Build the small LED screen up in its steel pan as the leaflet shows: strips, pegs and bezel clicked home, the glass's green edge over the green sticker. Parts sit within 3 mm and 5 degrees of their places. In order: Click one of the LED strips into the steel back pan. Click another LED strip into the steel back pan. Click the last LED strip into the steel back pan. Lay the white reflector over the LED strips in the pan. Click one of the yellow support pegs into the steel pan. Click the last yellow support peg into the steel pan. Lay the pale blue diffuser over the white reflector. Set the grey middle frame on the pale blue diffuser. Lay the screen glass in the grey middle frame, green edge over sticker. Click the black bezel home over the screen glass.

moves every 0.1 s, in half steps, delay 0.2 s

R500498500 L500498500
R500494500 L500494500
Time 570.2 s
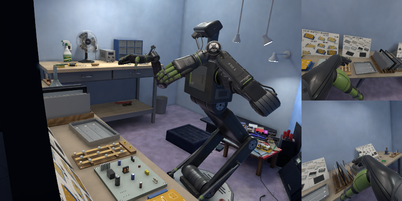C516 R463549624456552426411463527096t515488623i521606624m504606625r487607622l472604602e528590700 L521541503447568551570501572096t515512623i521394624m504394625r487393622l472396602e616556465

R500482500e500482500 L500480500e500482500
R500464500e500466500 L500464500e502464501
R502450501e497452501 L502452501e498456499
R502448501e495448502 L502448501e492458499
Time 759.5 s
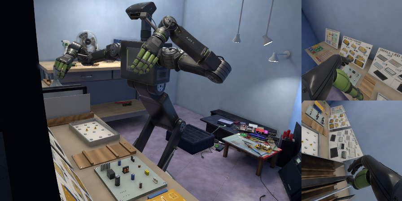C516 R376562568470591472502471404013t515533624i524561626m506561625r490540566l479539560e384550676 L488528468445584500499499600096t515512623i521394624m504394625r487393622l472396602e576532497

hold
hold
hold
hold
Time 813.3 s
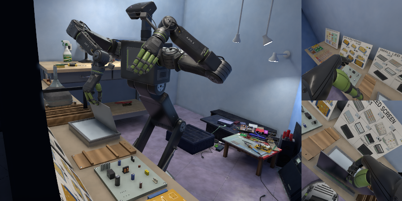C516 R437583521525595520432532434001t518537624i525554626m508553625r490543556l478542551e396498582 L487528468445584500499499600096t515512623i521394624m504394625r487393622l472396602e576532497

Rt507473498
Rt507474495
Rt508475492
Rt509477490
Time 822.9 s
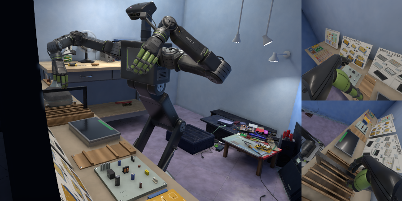C516 R376575568489598515556518419027t515526624i524568626m506568625r490540566l479539560e372513652 L487528468445584500499499600096t515512623i521394624m504394625r487393622l472396602e576533497

R501518503
R501508503
R501502503
hold
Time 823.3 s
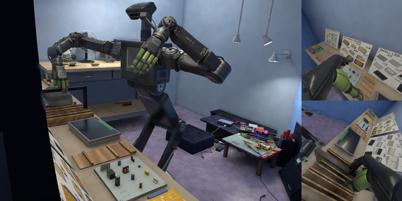C516 R377582568489598515556518419027t515526624i524568626m506568625r490540566l479539560e372515652 L487528468445584500499499600096t515512623i521394624m504394625r487393622l472396602e576533497

hold
Rt500506500i500494500m500495500
hold
Rt500506500i500493500m500495500
Rt500505500i500493500m500495500
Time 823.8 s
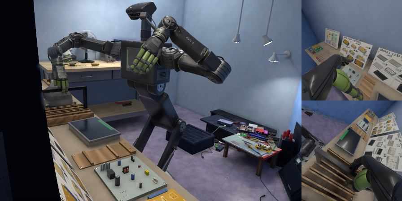C516 R377582568489598515556518419025t515527625i524567626m506567625r490540566l479539560e372515652 L487528468445584500499499600096t515512623i521394624m504394625r487393622l472396602e576533497

Rt500504500i500493500m500495500
Rt500505500i500493499m500495500
Rt500505500i500493499m500495500
Rt500505500m500495500
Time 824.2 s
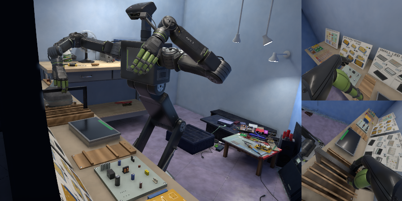C516 R377582568489598515556518419010t515534625i524558626m506560625r490540566l479539560e372515652 L487528468445584500499499600096t515512623i521394624m504394625r487393622l472396602e576533497

Ri499498500m500495500
Rt500500499i499500500m500495500
Rt500508497i498496498m500498498l500500499
Rt501514495i498493497m500497497r500500497l500500497
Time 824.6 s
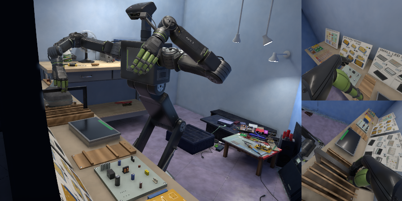C516 R377582568489598515556518419001t515537625i525553626m506554625r490540566l479539560e372515652 L487528468445584500499499600096t515512623i521394624m504394625r487393622l472396602e576533497

Rt502519493i498491497m499495496l501500497
Rr500500497
Rr500500497l501501497
Ri498491496
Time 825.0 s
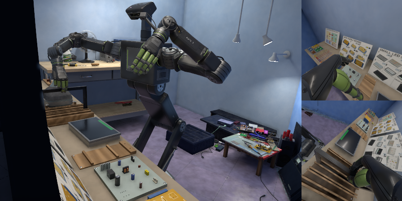C516 R376582568489598515556518419000t515539624i524552625m506553624r490540563l479539557e372515652 L487528468445584500499499600096t515512623i521394624m504394625r487393622l472396602e576533497

Rt501517494r500500497
R502494501r500501497l500500498
R502482501
R502470501501500503500r500501498l500501498
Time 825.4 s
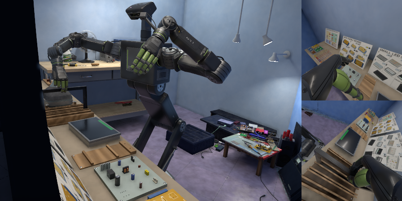C516 R376582568489598515556518419000t515539624i524552625m506552624r490540561l479540555e372515652 L487528468445584500499499600096t515512623i521394624m504394625r487393622l472396602e576533497

R501454503
R503442499
R517444490501510498500r500501499l500501499e504474495
R532454479503522499500
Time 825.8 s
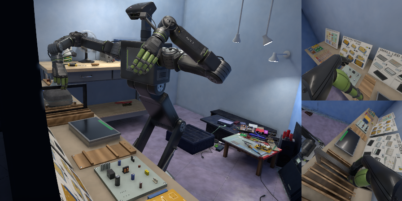C516 R377578568488598515556519419000t515539624i524552625m506552624r490541558l479540552e372513652 L487528468445584500499499600096t515512623i521394624m504394625r487393622l472396602e576533497

R544470472504528500500
R550486468504532500500r500501499
R550492468503534499500
R550494468503534499500e505464465
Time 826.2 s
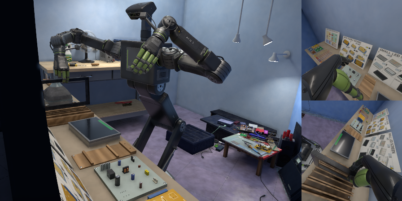C516 R383567564491598518545520413000t515539624i524552625m506553624r490542557l478542551e373508650 L487528468445584500499499600096t515512623i521394624m504394625r487393622l472396602e576532497

R550494468502532501500
R550492468502532501500
R550492468503534499500
R546494471503532499500
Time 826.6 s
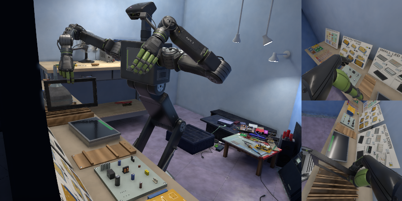C516 R394566557496597522522522405000t515539624i524552625m506553624r490542556l478542551e374501642 L487528468445584500499499600096t515512623i521394624m504394625r487393622l472396602e576533497

R528496483500520500500
R510498496
hold
hold
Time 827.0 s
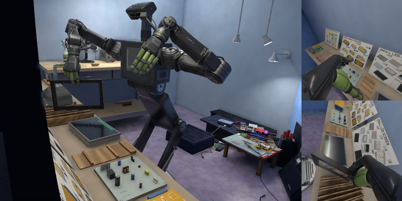C516 R403565551501597524502524403000t515539624i524552625m506553624r490542556l478542551e376494633 L487528468445584500499499600096t515512623i521394624m504394625r487393622l472396602e576533497

hold
hold
R520500489503514499500
R538502476504528500500e520466446
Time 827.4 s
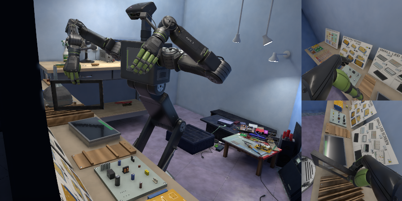C516 R403565551502597523502523403000t515539624i524552625m506553624r490542556l478542551e376494633 L487528468445584500499499600096t515512623i521394624m504394625r487393622l472396602e576533497

R545504469506534500500e527458433
R545502469504534500500
R544504471504534502500
R544504471504534502500
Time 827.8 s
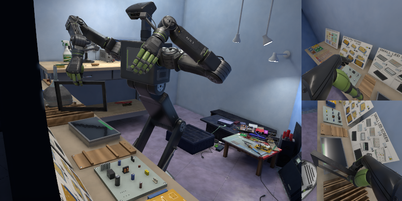C516 R410566546506596526486527405000t515539624i524552625m506553624r490542556l478542551e380489624 L487528468445584500499499600096t515512623i521394624m504394625r487393622l472396602e576532497

R544504471504534500500
R544502471504534500500e543478436
R544502471504534500500e547478437
R544502471504534500500
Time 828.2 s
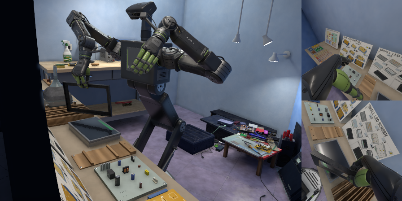C516 R420567539513595527463530412000t515539624i524552625m506553624r490542556l478542551e387483610 L487528468445584500499499600096t515512623i521394624m504394625r487393622l472396602e576532497

R544504472504534500500
R544506472504534500500e536504443
R544504472504534500500e529518445
R542502472504532502500e524526447
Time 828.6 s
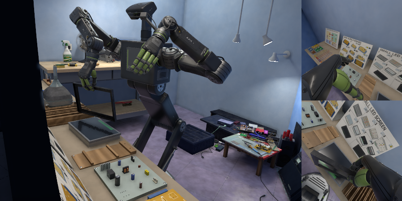C516 R430568532520594526442533426000t515539624i524552625m506553624r490542556l478542551e397480597 L487528468445584500499499600096t515512623i521394624m504394625r487393622l472396602e576532497

R538502475504528502500e522526451
R532502479503524499500
R519500490501514498500
R506498500500506500500
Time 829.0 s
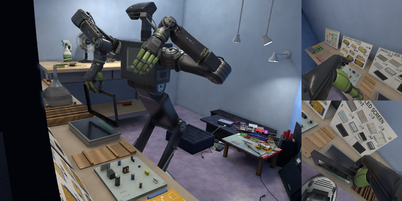C516 R439569526525594524426535443000t515539624i524552625m506553624r490542556l478542551e403484586 L487528468445584500499499600096t515512623i521394624m504394625r487393622l472396602e576533497

hold
Rt503516494i497491497m500495498r499501499
R499498502
hold
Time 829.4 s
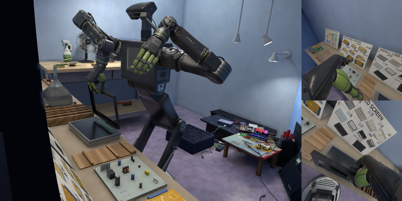C516 R442570524527593523422536448000t515539624i524552625m506553624r490542556l478542551e405485583 L487528468445584500499499600096t515512623i521394624m504394625r487393622l472396602e576532497

R499506502501498498500
R495520502503498493500
R493526501503500493500
R493522501504500495500
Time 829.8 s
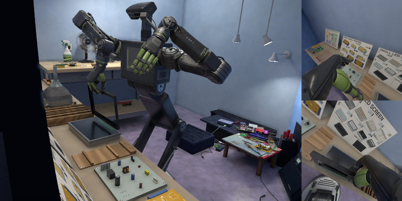C516 R442570524527593523422536448000t515539624i523552626m506554625r490543556l478542551e405485583 L487528468445584500499499600096t515512623i521394624m504394625r487393622l472396602e576532497

R497514503
R499510502501500498500
R499506502
hold
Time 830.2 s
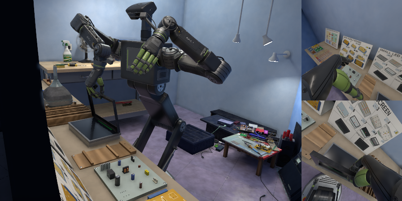C516 R441575524531591526424541449000t515539624i523552626m506553625r490543556l478542551e402490581 L487528468445584500499499600096t515512623i521394624m504394625r487393622l472396602e576532497

hold
R502496505
R504494506
R506494507
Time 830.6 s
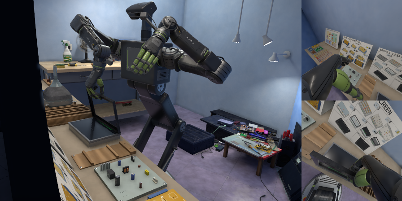C516 R441576524532591526424541449000t515539624i523551626m506553625r490543556l478542551e402490581 L487528468445584500499499600096t515512623i521394624m504394625r487393622l472396602e576532497

R508496507
R507500505
R503502503
R499502502
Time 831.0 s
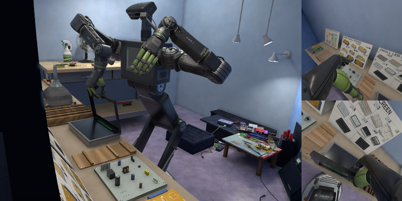C516 R442576525532591526424541449000t515539624i523551626m506553625r490543556l478542551e402490581 L487528468445584500499499600096t515512623i521394624m504394625r487393622l472396602e576532497

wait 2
R500500504
Rt505497500i500499500m500499500l501500500
Rt507491501i500500501m500500501
Rt506485502m500501500
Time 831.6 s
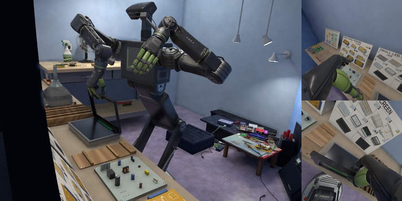C516 R442576525532591526424541449000t515539624i523551626m506553625r490543556l478542551e402490581 L487528468445584500499499600096t515512623i521394624m504394625r487393622l472396602e576532497

Rt504481503
Rt503481502m500500499
Rt504481500
Rt504482498
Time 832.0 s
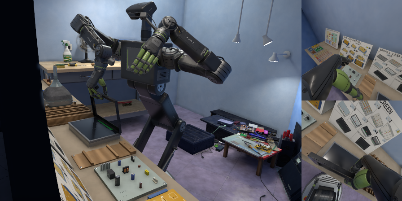C516 R442576525532591526424541449013t521524627i523550626m506554625r490543556l478542551e402490581 L487528468445584500499499600096t515512623i521394624m504394625r487393622l472396602e576532497

Rt504482497
Rt504482496
Rt503482495
Rt504485495
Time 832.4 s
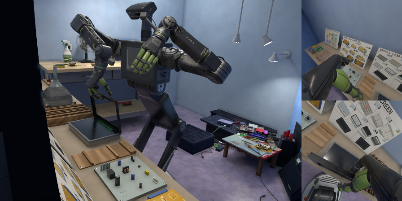C516 R442576525532591526424541449036t526501626i523550626m506553624r490543556l478542551e402490581 L487528468445584500499499600096t515512623i521394624m504394625r487393622l472396602e576532497

Rt503488496
Rt501490496
Rt502491495
Rt506493495
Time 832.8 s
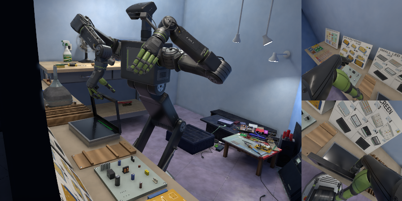C516 R442576525532591526424541449055t531481620i523550626m506553624r490543556l478542551e402490581 L487528468445584500499499600096t515512623i521394624m504394625r487393622l472396602e576532497

Rt505494496
R498498504t502498499
Rt502499500
Rt506499498
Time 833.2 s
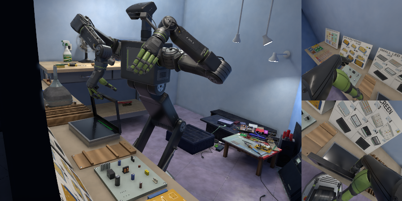C516 R442576525532591526424541449065t536472615i523550626m506553624r490543556l478542551e402490581 L487528468445584500499499600096t515512623i521394624m504394625r487393622l472396602e576532497

R500498504t507498497
hold
R486496492496494500500
R463494474488486504500t502500500
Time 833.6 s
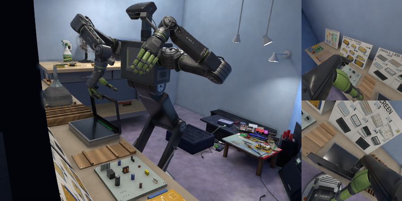C516 R442576525532591526424541449065t541472614i523550626m506553624r490543556l478542551e402490581 L487528468445584500499499600096t515512623i521394624m504394625r487393622l472396602e576532497

R449500462492486499500t503501500
R447512461505492487500t504500499e476542495
R450524464515498478500t506499497e478558485
R453532466518500477500e485566479
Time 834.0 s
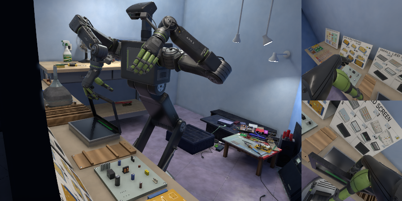C516 R435576520530592524428538442064t544472614i523550626m506553624r490543556l478542551e399492582 L487528468445584500499499600096t515512623i521394624m504394625r487393622l472396602e576532497

R457538467515500480500t504500499e493568474
R460542471510500485500t502501500e502562475
R463546474506500490500t503501500
R469550476504500495500t505499498
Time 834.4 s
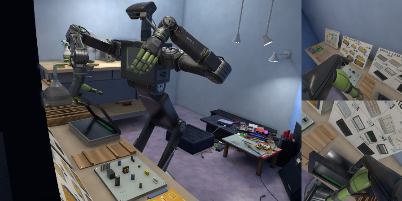C516 R426583512543583535436556447065t551471611i523550626m506553624r490543556l478542551e396506578 L487528468445584500499499600096t515512623i521394624m504394625r487393622l472396602e576532497

R472552480503500499500t504499498
R477554482500500500500t506498496i500501500
R479552487t507497495
R484550491
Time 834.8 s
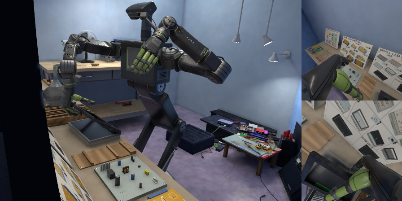C516 R419594506547579539440562449062t556475611i523550626m506553624r490543556l478542551e398518573 L487528468445584500499499600096t515512623i521394624m504394625r487393622l472396602e576532497

R486548492t505500498
R490548494t506500496
R494542498497500501500t507499495
R498536499496500505500
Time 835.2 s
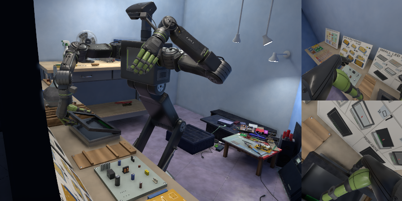C516 R415605503547579539440562450062t563474607i522547625m506553624r490543556l478542551e400527570 L487528468445584500499499600096t515512623i521394624m504394625r487393622l472396602e576532497

R497528501492500510500t502499498
R499524502488500514500t502500499
R498516504483500521500t503501499e485492511
R500510504479502526500t504502498e481488514
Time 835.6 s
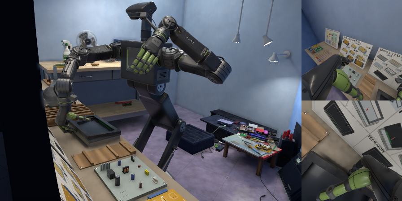C516 R414614502545581537438558448063t570473603i522547625m506553624r490543556l478542551e401532570 L487528468445584500499499600096t515512623i521394624m504394625r487393622l472396602e576532497

R499504502476502527500t506501497e485488511
R498498499478500528500e490492509
R496494498478498528500e494496504
R494492498479500524500t505497494e493502506
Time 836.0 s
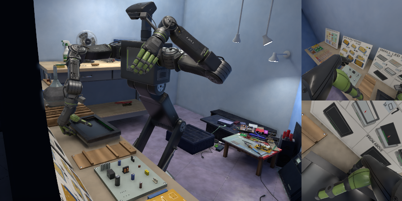C516 R413618502530592524429538441060t575475601i522547624m506553624r490543556l478542551e398530572 L487528468445584500499499600096t515512623i521394624m504394625r487393622l472396602e576532497

R494488498484500517500t506497493e493506506
R499486502t506498494e493506508
R504488506t506500495e493508508
R507494514t506500494e493508508
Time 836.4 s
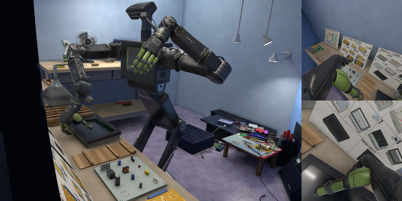C516 R411616500513599510424517437059t581476597i522547624m506553624r490543556l478542551e396529574 L487528468445584500499499600096t515512623i521394624m504394625r487393622l472396602e576532497

R514496514t506497492e496504505
R515498510t505497492e503502497
R516498509t505500494e503502497 Le500502500
R514498512t504501495
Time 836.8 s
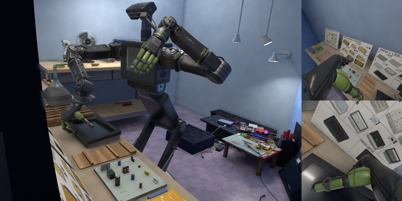C516 R413615502512599510424516437056t589479591i522547625m506553624r490543556l478542551e394530576 L487528468445584500499499600096t515512623i521394624m504394625r487393622l472396602e576532497

R508498512
R505498509500500500500t502501498
R500496504498500504500t502502499
R496490500494500509500
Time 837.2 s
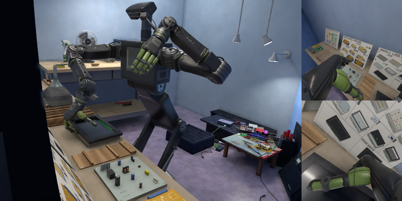C516 R415615503512599510424515437057t595480585i523550625m506553624r490543556l478542551e394530576 L487528468445584500499499600096t515512623i521394624m504394625r487393622l472396602e576533497

R494488498492500510500t502502499
Rt502501499i500501501
Rt502501499
Rt503500497
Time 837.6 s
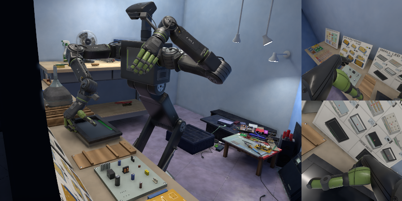C516 R415614503507600506424510436054t597482584i522548625m506553624r490543556l478542551e394529576 L487528468445584500499499600096t515512623i521394624m504394625r487393622l472396602e576533497

Rt504498493
R502482505t478498520i502523503m500531502r501497510l501497508
R507456509499500502500t445501537i502542501m500539502
R525444523497500503500t421512539r500498508
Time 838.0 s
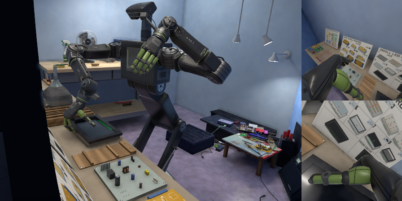C516 R414614502507600506423509436049t601488583i522550625m506553624r490543556l478542551e394529576 L487528468445584500499499600096t515512623i521394624m504394625r487393622l472396602e576533497

R554452548496500505500t441514521i499524497m500518498l500500502e502460501
R571468564494500509500i499510498l500500501e509466495
R578478568494500509500t488503500e516480487
R561486553495500507500m500501500e517492485
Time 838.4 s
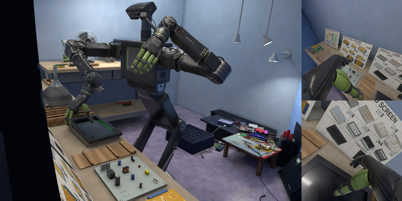C516 R418605506506600504423507436084t536491623i524589627m506591626r490540565l479539559e393523577 L487528468445584500499499600096t515512623i521394624m504394625r487393622l472396602e576533497

R529494525
hold
hold
hold
